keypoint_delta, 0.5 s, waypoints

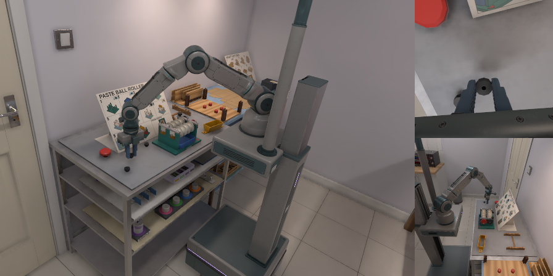R -269 746 1124, 0 100 0, 70 0 72, 24. Base. Camera 804, 6 48 88, 99 -12 0

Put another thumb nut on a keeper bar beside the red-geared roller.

R505424504525499511474499489 B500500500
